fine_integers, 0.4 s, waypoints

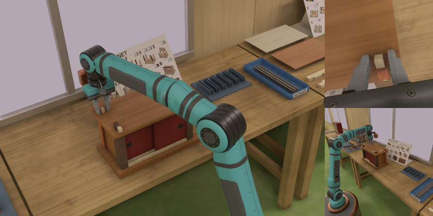R 708 329 1033, 0 0 -100, -16 99 0, 30. Base. Camera -668 596 2042, 75 -28 -59, -38 -92 -5
70832,32923,103327,-2476,31292,-53,2996,0,0,0

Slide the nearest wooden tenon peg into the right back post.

70549,31812,105864,-2475,31288,-54,2996,-11,12,-1
